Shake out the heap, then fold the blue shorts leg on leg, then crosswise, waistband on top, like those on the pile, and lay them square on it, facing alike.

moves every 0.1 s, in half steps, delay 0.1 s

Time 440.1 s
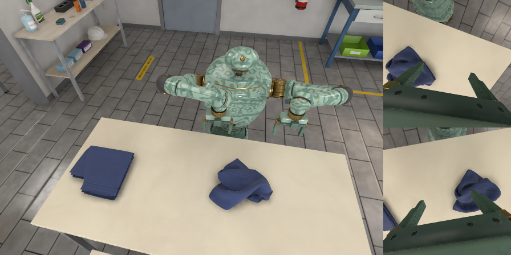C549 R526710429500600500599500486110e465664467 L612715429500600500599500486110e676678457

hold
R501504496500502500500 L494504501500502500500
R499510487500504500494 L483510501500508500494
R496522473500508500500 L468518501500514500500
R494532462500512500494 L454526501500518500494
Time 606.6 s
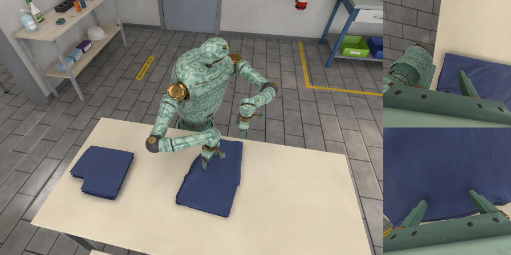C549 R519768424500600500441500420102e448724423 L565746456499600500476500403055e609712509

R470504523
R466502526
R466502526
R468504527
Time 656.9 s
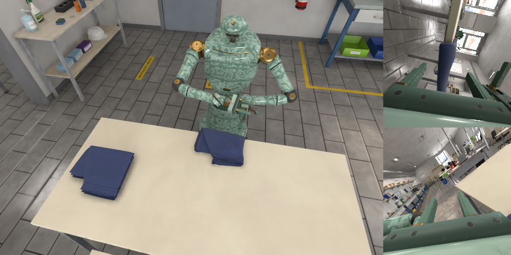C549 R582732491589496455462545419050e472734554 L572771498465511407496401490095e663753543

R435500497535536439500e480540534
R424514495538538443500e480536534
R418528496539538449500e481532533
R415542501537540455500e482530534
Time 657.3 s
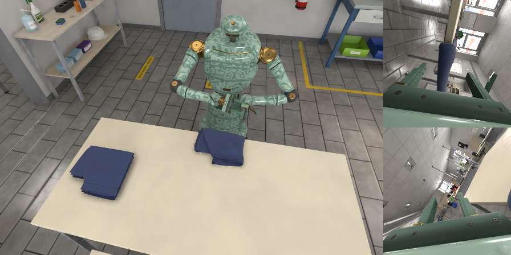C549 R569732490568477430471579446050e467741561 L572771498465511407496401490095e663753543

R415550506535540461500e483528532
R416558514534540467500e485524531
R419562521532540473500e486522529
R422560527529538478500e488520528
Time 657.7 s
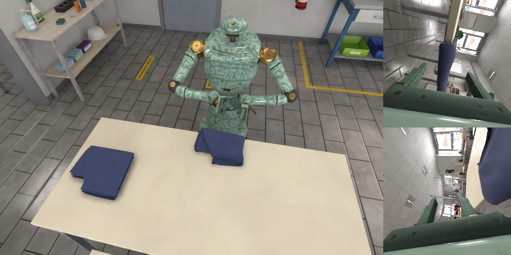C549 R551742491538483409486596476050e463747567 L572771498465511407496401490095e663753543

R430558533527534482500e490518527
R436556535523532487500e491516525
R444550535523530491500e493514522
R451542535519526493500e494510520
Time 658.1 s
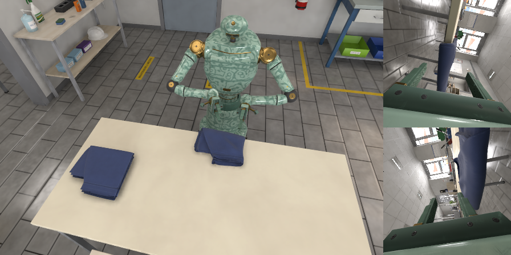C549 R536755498512498401496600498050e460751573 L572771498465511407496401490095e663753543

R459536533517520497500e493510517
R467528528513516499500e496508514
R475520524510514499500e498506511
R482514517506510499500e498504506
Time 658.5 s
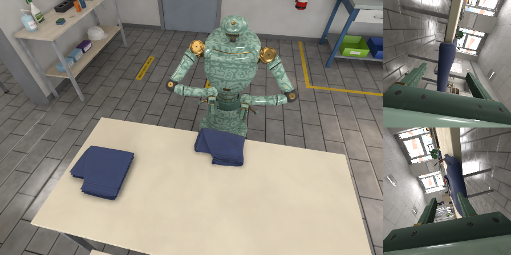C549 R527763505497511401500599511050e459752577 L572771498465511407496401490095e663753543

R489508512504506501500e499504504
hold
hold
R500500500
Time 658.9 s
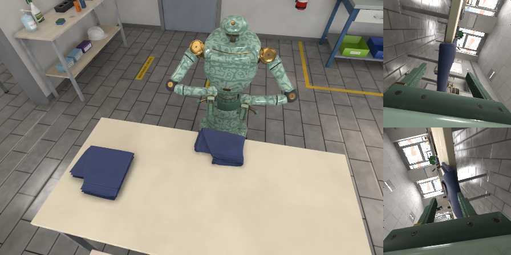C549 R524765507492514401501599514050e458753578 L572771498465511407496401490095e663753543

hold
hold
hold
R499502494498500499504 L498500492497500501500
R497506483496502499513 L495502482
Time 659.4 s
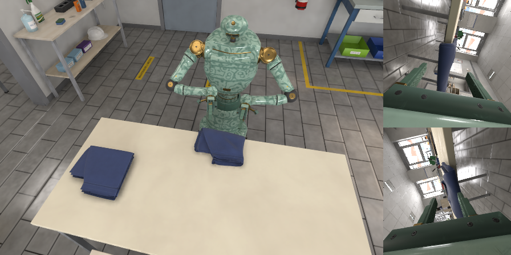C549 R524765507492514401501599514050e458753578 L572771498465511407496401490095e663753543

R494510472494502501500 L488504471496498502500
R493514467494502501508 L487506462496498502500
R493516464493502500500 L485508457496498502500
R491516463493502500509 L485508457494498501500e476496482
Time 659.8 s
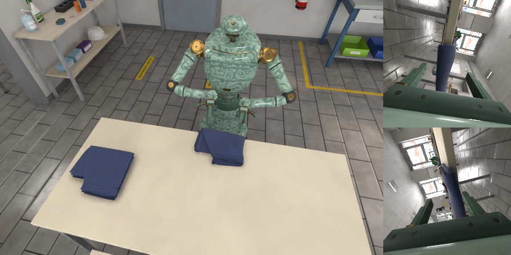C549 R522768501490510401501599510071e459753577 L570772490466508406498400493095e660754541

R492516461493502500500 L485506457494498501500e474496481
R493514464493502500504 L486506460494498501500e477498485
R494512472494502501500 L489506466
R496508481 L494504477499498502500
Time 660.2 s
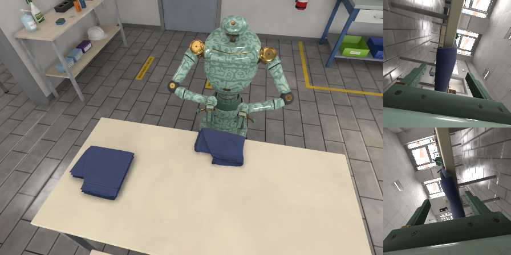C549 R521771493489504401501600504084e462753574 L567774481467503406499400497095e655753538

R497502491 L497500491
hold
hold
hold
R498500482497500501500e504492486 L496500478
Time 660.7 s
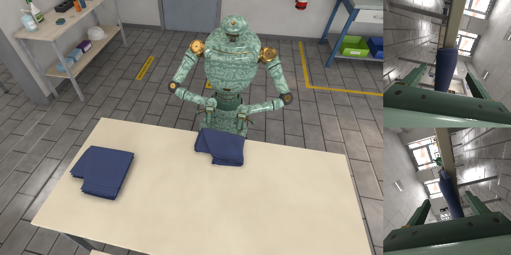C549 R520772491489504401501600504084e462753573 L566774479468503405500400497095e653753537

R495502463e510488478 L490500457499500497500
R496502459e510488481 L490500453
R495498468500500500496e508490484 L494498462500500500495
R495496482 L498494482
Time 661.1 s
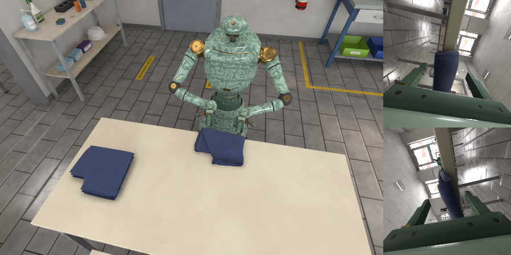C549 R520772484489503401500600503084e464751570 L565775472468503405498400497095e651752534

R498498492500500500490 L498492496500500500481
R499496497 L501492506
R502496501500500500490 L502492508500500500469
R502496501 L502494511
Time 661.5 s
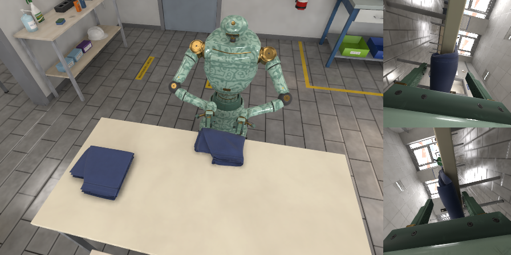C549 R519772482488502401500600502070e465750569 L564773470468503405499400497090e650751534

R500498500500500500490 L502494511500500500488
R499496502 L502494508
R501496503500500500490 L502492508500500500488
L501494510
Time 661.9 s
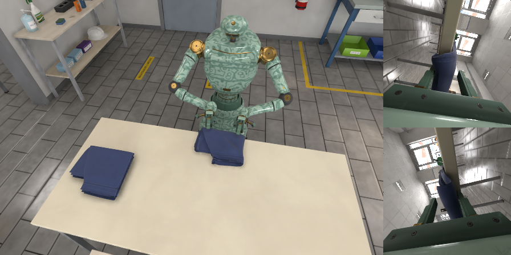C549 R519771482488503401500600503050e464750569 L565772472468503405499400497052e651751534

R500498500500500500490 L501496510500500500490
R499498502500500500488 L502496508500500500490
R501498503500500500490 L501496510500500500490
R501500503500500500490 L501496510500500500490
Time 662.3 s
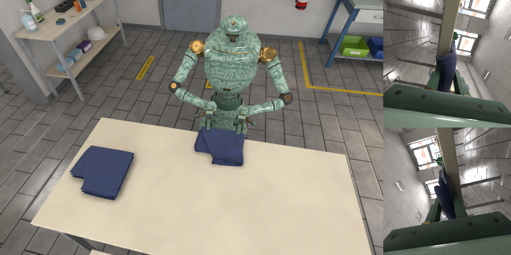C549 R519771482488503401501600503028e464749569 L565772474468504405498400497030e652751535

R502500501500500500490 L502496508500500500490
R499498502500500500491 L503498507500500500490
R501498503500500500493 L501500506498500499493
R501498503500500500494 L499498504498500499493
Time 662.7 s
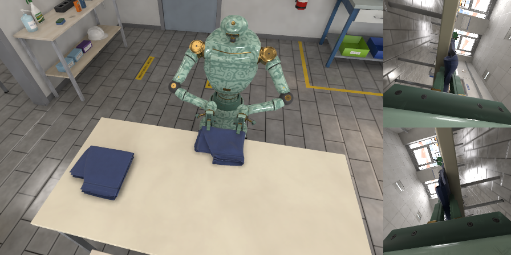C549 R519771482488503401501600503013e464750569 L565771475468504405499400496014e652752535

R502498501500500500494 L501498503500500500494
R500498500500500500494 L501498503500500500494
R500498500500500500494 L501500503500500500495
hold
L500498500
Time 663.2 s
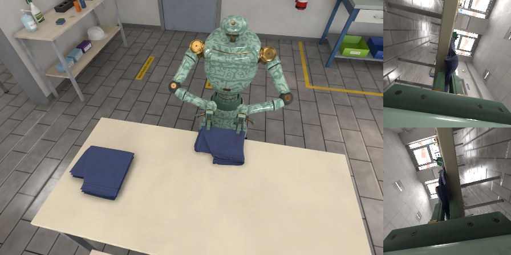C549 R519771482488503401501600503012e464750569 L565771476468504405498400497011e652752535

hold
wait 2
R499492502503500499500 L502490501502500501500
R500482500504500501500 L500482500504500501500
R501470498507500500500 L500470500508500498500e506480487
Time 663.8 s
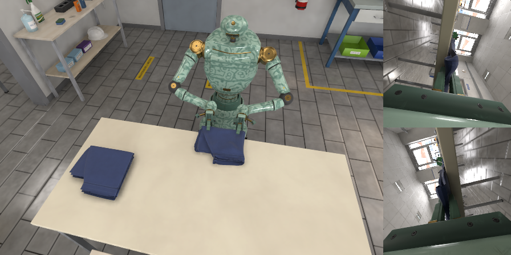C549 R519771482488504401501600504011e464749569 L565771475468504405499400496011e652752535

R499460497511500498500 L501462496511500498500
R497450493514500497500 L500452493513500499500
R498448492514502497500e491468484 L499448490513500499500
R499446487513502499500 L499446487513500499500
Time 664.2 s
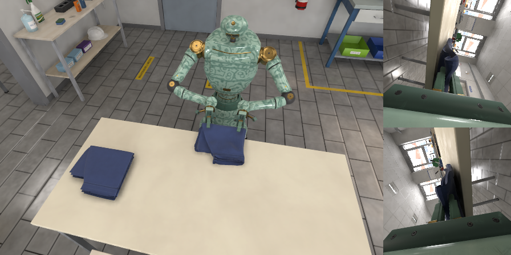C549 R519763481488512401502599512011e462745568 L565763475468512406498401489011e654747533

R498444484513500499500 L498444484513500499500
R497446483511500498500 L497444483511500498500
R497446483511502498500 L496444481510500499500e497464476
R496446481510502499500 L497446476510500499500e494460477
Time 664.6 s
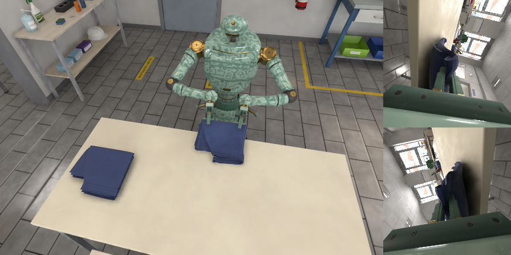C549 R518752478488521403503598521011e461738564 L565752471468521408496402480011e654741529

R496446478510500499500 L496446473511500498500
R496446478511500498500 L495446475511502498500
R496448478511502498500e504458479 L495446475511500498500
R495448475508502498500 L496446473510500499500
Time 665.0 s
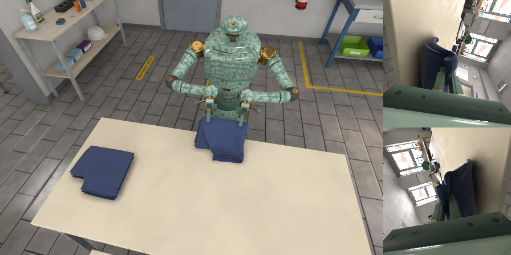C549 R518741473488529405504596529011e461731560 L563741466467528410495404472011e653733524

R495448475508500498500 L495448475510500499500
R495448475508500498500 L495448475507502500500
R495446475506502499500 L494448472506502499500
R494448472503502499500 L495448471506500499500
